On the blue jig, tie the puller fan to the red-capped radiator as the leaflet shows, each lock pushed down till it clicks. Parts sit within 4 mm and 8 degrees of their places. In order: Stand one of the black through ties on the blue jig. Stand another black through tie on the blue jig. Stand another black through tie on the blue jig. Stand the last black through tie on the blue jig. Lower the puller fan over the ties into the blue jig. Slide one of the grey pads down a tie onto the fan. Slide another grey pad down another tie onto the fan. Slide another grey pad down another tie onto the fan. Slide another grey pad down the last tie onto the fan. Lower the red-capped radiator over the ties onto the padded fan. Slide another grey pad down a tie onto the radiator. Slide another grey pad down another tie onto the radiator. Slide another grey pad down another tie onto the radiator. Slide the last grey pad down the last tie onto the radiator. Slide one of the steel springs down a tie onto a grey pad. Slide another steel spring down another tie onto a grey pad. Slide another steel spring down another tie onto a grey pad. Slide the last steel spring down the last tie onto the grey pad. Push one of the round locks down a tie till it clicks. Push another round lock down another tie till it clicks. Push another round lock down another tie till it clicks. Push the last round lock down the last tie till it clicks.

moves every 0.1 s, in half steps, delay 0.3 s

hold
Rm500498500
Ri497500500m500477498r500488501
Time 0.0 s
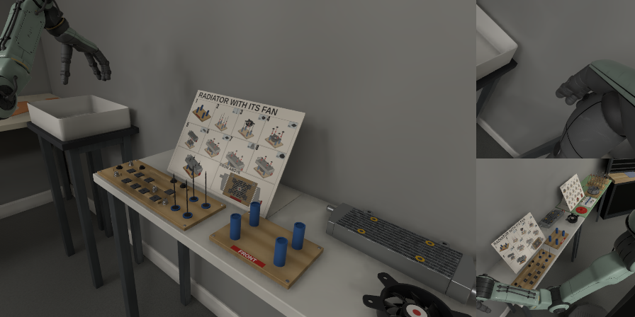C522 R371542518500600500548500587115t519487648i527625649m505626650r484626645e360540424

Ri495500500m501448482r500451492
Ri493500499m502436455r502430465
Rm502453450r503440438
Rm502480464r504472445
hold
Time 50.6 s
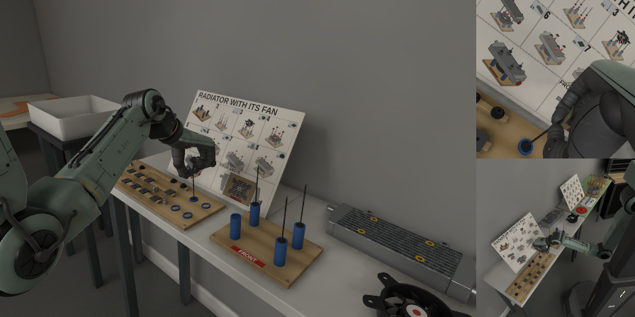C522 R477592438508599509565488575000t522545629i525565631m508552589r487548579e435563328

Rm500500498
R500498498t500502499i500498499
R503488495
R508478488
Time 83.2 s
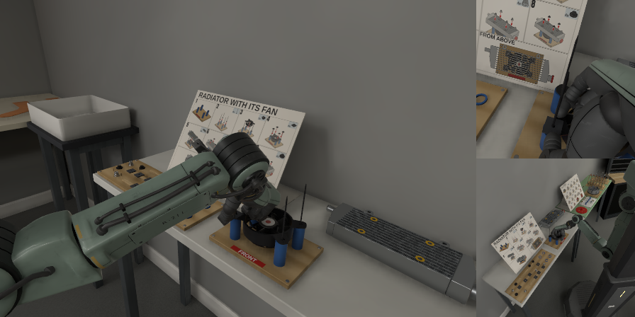C522 R506597397469591527571504570014t522533629i523578630m508553579r486550570e432564317

R500412500t500501500m500499507r500499506
R495406505i500499500m500500507r500499507
R488410512m500500507r500499506
R467436530r500499504
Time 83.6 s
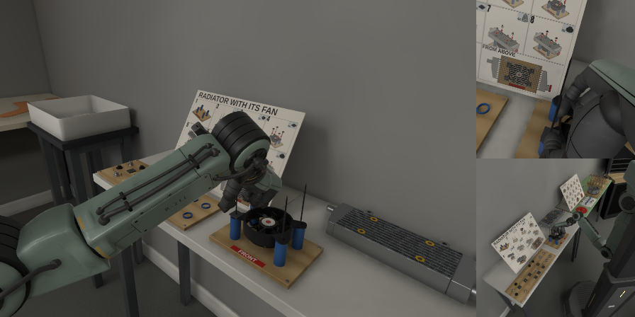C522 R506586397469591527571503570015t522533629i523580631m508552580r487550571e434564318

R440474553500498500500m500500503
R425502566
R421516569500498500500r500500501
R423524569500500498500
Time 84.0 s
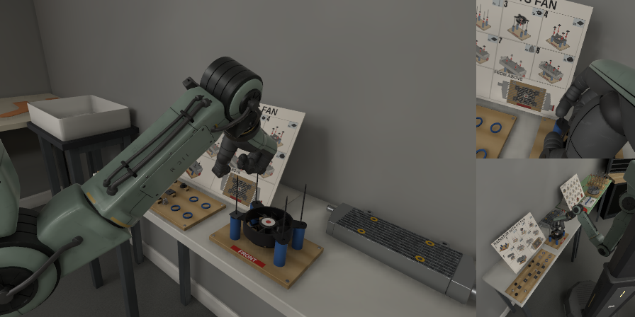C522 R501570402469591527571503570013t522533629i523579631m508552588r487548579e440564321

R427532568500500498500
R426538566
R426540564502498498500
R426542564
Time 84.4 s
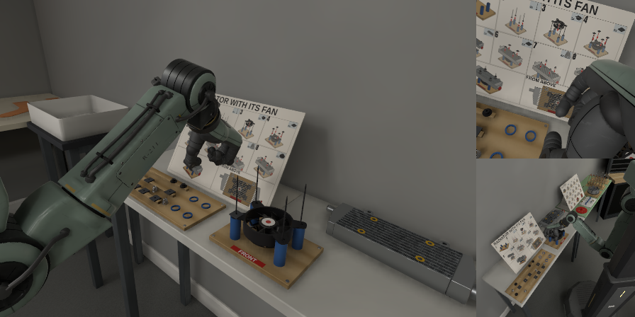C522 R484574417470592526571503570013t522534629i523579631m508552589r487548580e435564320

R428542566500500498500
R428540566500500498500
R428540566502500498500
R428542564502500498500
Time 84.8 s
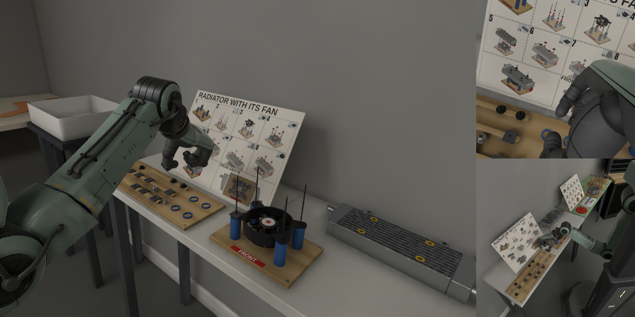C522 R467583432472593525570503571013t522534629i523579631m508552589r487548580e433564320

R426542564502498498500
R428540564500498498500
R428540566500500498500
R430540565
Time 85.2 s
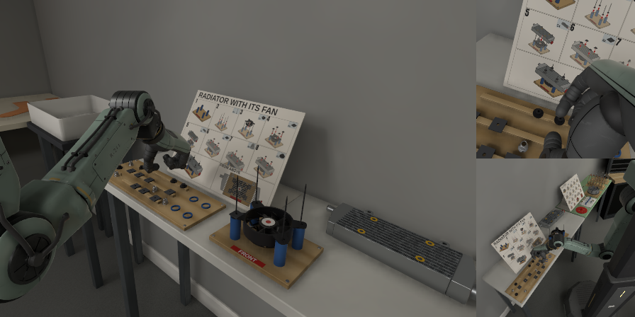C522 R451592446474593524570501571013t522534629i523579631m508552589r487548580e433564325

R432540561
R444532549
R460522536502500498500
R478512522
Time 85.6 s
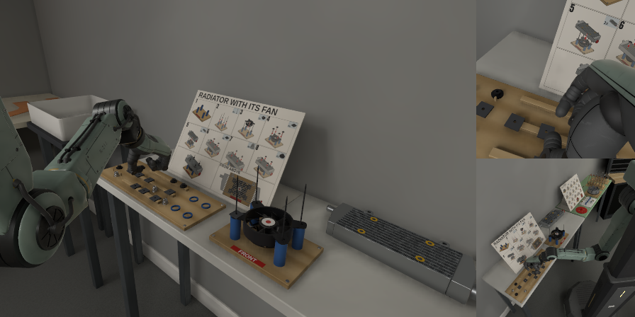C522 R435601460475594523570501571013t522534629i523579631m508552589r487548580e432562336

hold
R500500500500500502500
hold
hold
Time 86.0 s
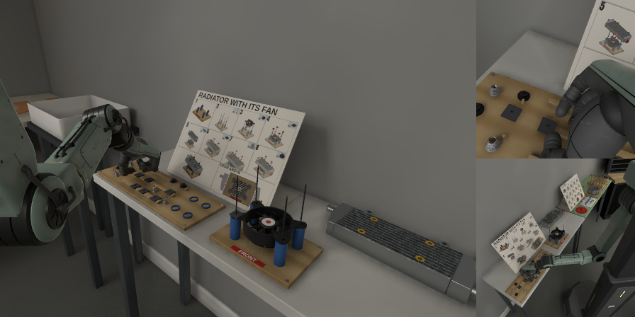C522 R427606467476594524570500571013t522534629i523579631m508552589r487548580e429561343

R500502502
R502512510
R503522518
R502524512
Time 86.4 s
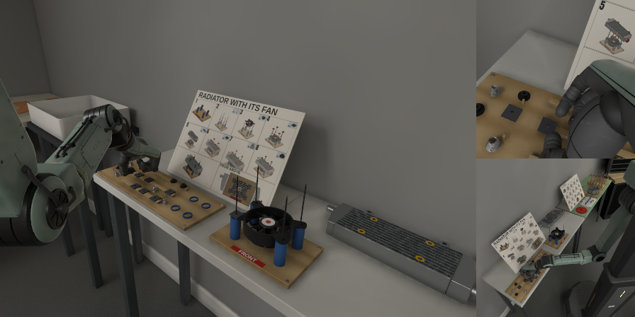C522 R428606467475594524570500572013t522534629i523579631m508552589r487548580e430561343

R501522504
R500512500
hold
hold
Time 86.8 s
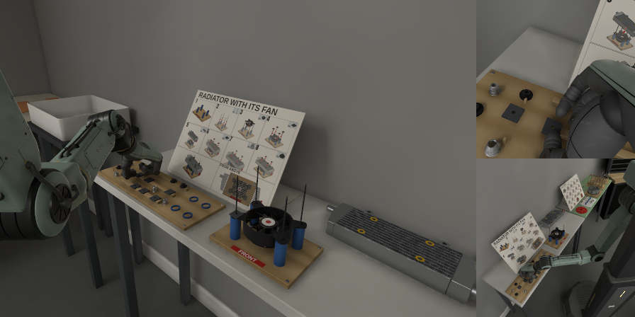C522 R428610470475594524570500572013t522534629i523579631m508552589r487548580e430560345

Rt500502500i500498500
Rt500505500i501495500
hold
Ri501495500
Rt500498499i500499499
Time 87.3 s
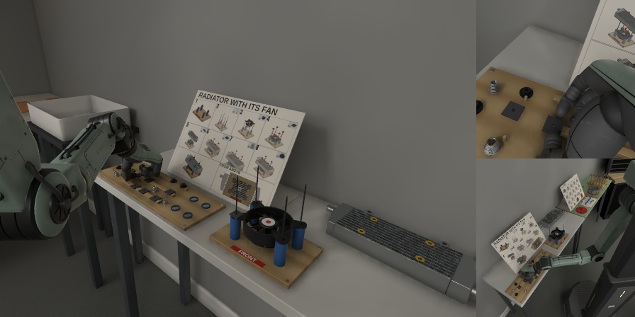C522 R428611470475594524570500572013t522534629i523579631m508552589r487548580e430560345

Rt500500498i500497498m500500498r500500498
Rt500502498m500500496r500500496
Ri500497499
Rt500502500i500498500m500500496r500500496
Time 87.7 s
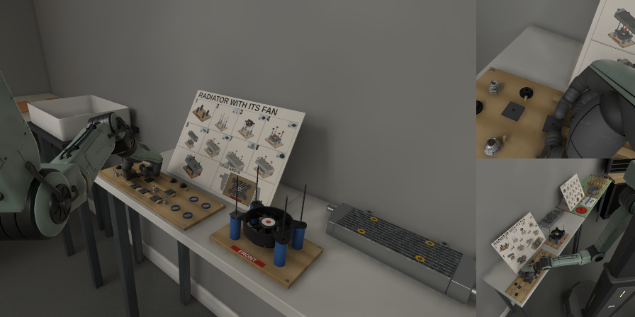C522 R428611470475594524570500572008t522537629i524575631m508552589r487548580e430560345

Rt500501500m500500496r500500497
Rr500501497
R500498500
R504486497
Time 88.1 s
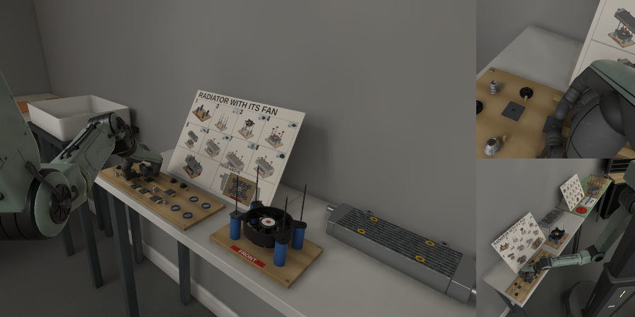C522 R428611470475594524570500572008t522536628i524574630m508552585r487548576e430560345

R511472492
R533466478
R556464463
R571462455
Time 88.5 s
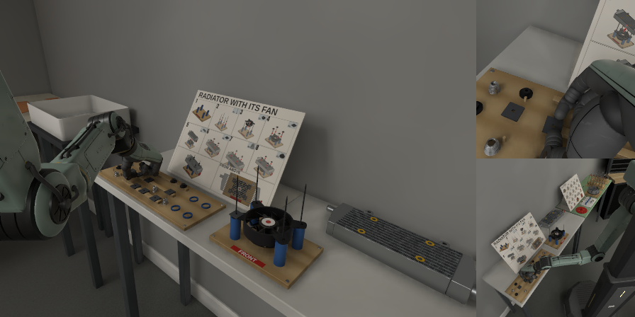C522 R428610470475594524570500571008t522536629i524574630m508552582r487549573e430560345

R577460452
R581458451498498500500
R581460451t501503499i501497499m500500499
R579460451i501496499m500501498r500501499
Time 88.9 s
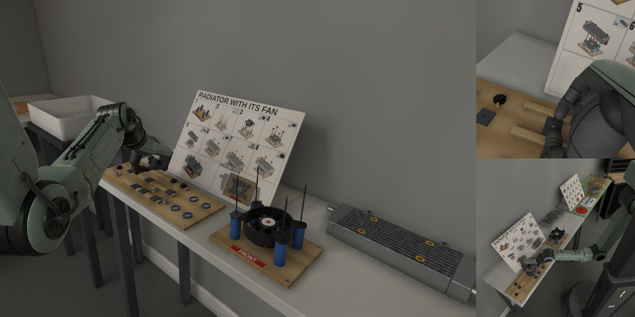C522 R439602462475594524570500571008t522536629i524574630m508552582r487549573e432562339

R581458451498500502500t501504499r500501498
R581458451m500501498r500501498
R580460449m500500498r500501498
R580460449t500504498
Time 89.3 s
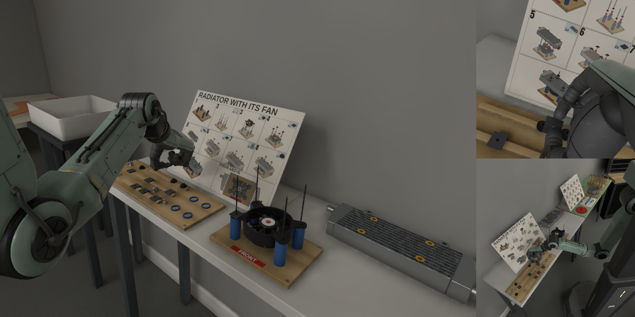C522 R457592451475594523569501572008t522536629i524573631m508553581r487549572e435563332

R581460451498500500500
R581458453
R581460451
R582462449498500500500
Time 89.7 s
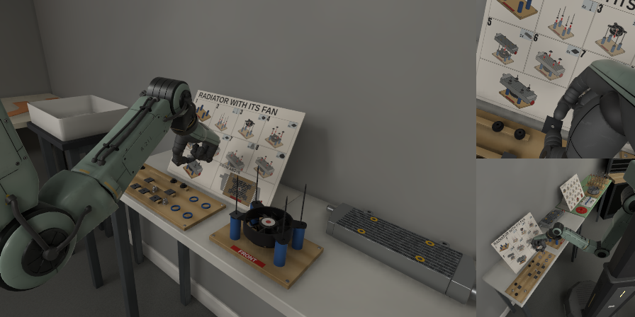C522 R475583440473594523569502572008t522536629i524573631m508553579r487551570e438563330

R582466449
R584472448498498500500
R586478448
R584486448498500500500
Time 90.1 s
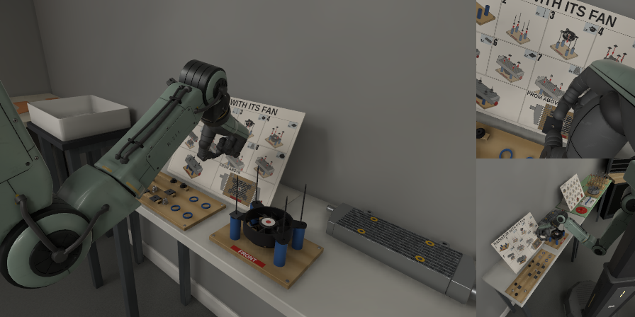C522 R493574429473594523569502572008t522536629i524573631m508553578r487551570e444562332

R577492452
R558496463
R540500475
R520500488
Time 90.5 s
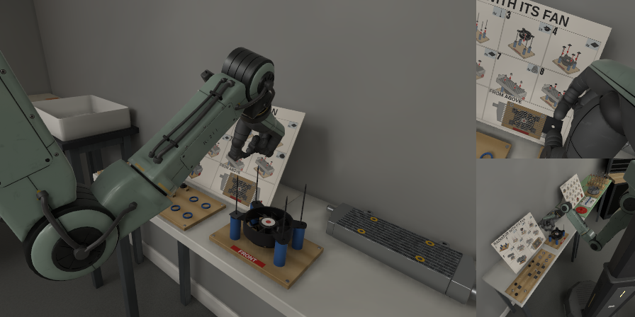C522 R512569417472593522568503573008t522536629i524573631m508553578r487551570e453560333

hold
R500500500
Rt501502499i500498499m500500501r500499501
Rm500500502r500499502
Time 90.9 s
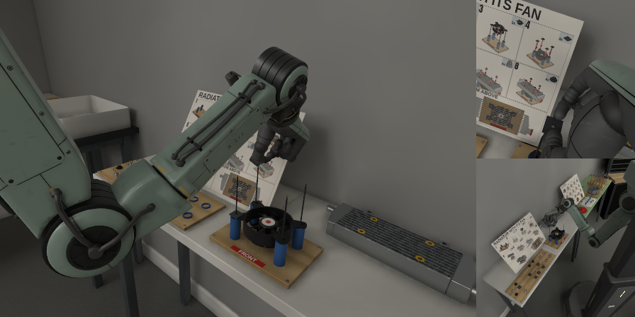C522 R522569411472593522568503573008t522536629i524573631m508553578r487551570e458559333

Rm500500503
R498500500r500500502
R490504500498502500500
R483508497498504498500
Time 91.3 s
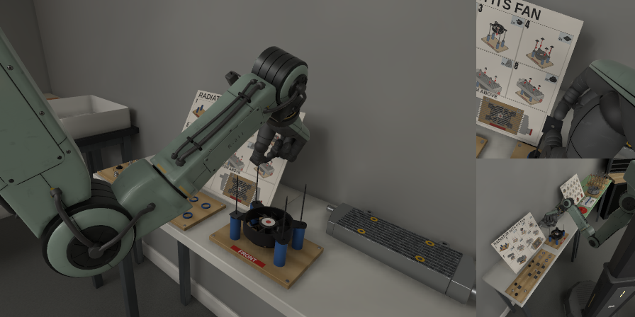C522 R522569411472594522569503573008t522536629i524573631m508553579r487550571e458559333

R486510499
R492510499500500498500
R496512499
R498516500
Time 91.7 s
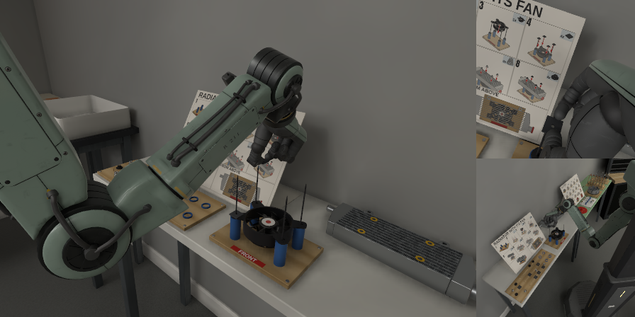C522 R520570411473594521570504572008t523536629i524573631m508553581r487550573e456560333

R500522500
R500528500
R500540500
R500554500
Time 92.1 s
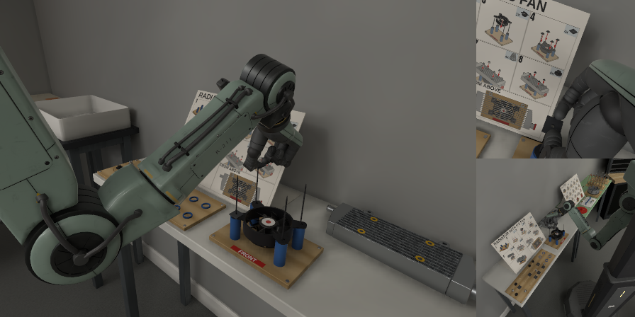C522 R518573411474594521570503572008t523536629i524573631m508553581r487550573e454561331

R500560500
R500562500
R500558498
R500552498t500503499
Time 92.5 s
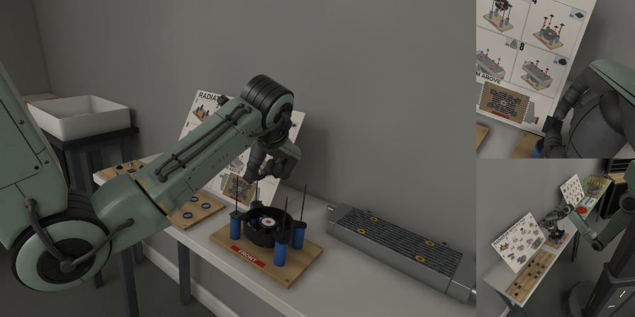C522 R518582411474594521570504572008t523536629i524573631m508553581r487550573e451562329

R500538500i501497498
R500522500m500500499r500500499
R500510500i500497499
Rm500499500
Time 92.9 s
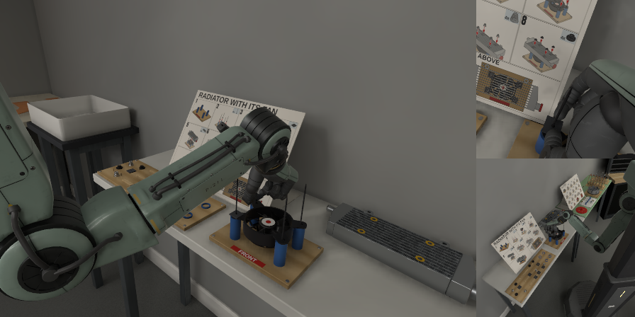C522 R519595411474594521570504572008t523536629i524573631m508553581r487550573e447562327

Rr500499501
Rm500500501
R500500502i501496498r499500500
Rm500501499r500501499
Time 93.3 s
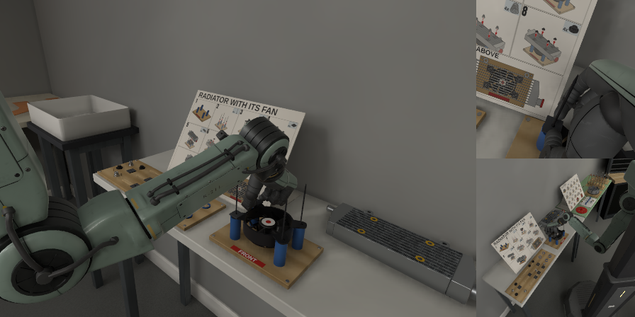C522 R519597411474594521570503572008t523536628i524573631m508553581r487550572e447562327

R502502500
Rt500504499
R500502500
hold
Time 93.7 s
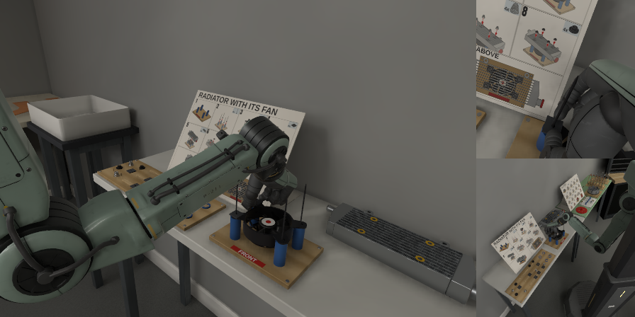C522 R519597411474594521570503572008t522536629i524573631m508553581r486550572e447563327

R500500500
hold
hold
hold
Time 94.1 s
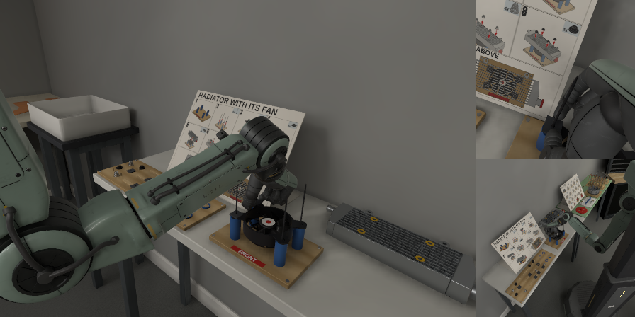C522 R519597411474594521570503572008t523536629i524573630m508553580r487550572e447563327

Rt500503499i500497499r500500499
Rt500501500i500499500
Rt500499500i500501500r500500501
Rr500500501
Ri500501500
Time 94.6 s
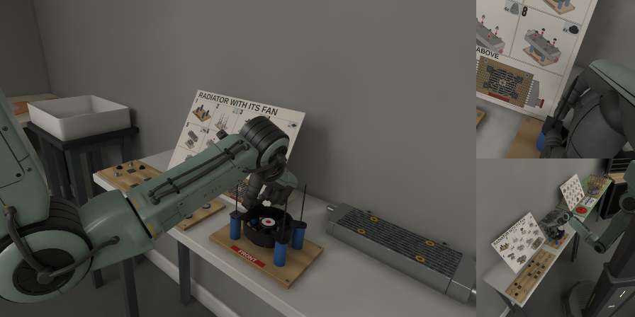C522 R519597411474594521570503572008t522536629i524573630m508553580r487550572e447563327

Rt500498500i500502500
Rt500497500i500503500
Rt500495501i500503500
Rt500497500
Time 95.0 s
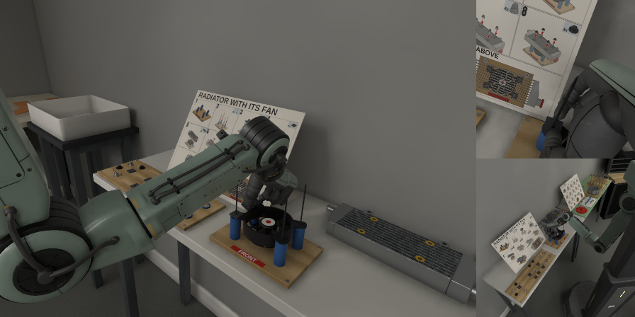C522 R519597411474594521570503572009t522535629i524574631m508553580r487550572e447563327

hold
Rt500501500i499502500m500499504r500499503
R500484500t500502500m500499506r500498505
R500462500t500502500m500500507r500499506
